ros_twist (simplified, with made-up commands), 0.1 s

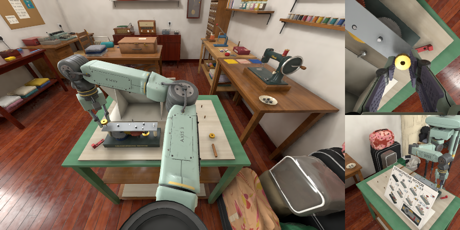R 696 235 912, 1 0 -100, -50 87 0, 26. Camera 238 -14 1316, 73 -12 -67, -16 -99 0

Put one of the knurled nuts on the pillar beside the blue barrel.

twist: {linear: {x: 0.000, y: 0.006, z: -0.025}, angular: {x: 0.00, y: 0.00, z: 0.00}}
gripper: {position: 0.018}
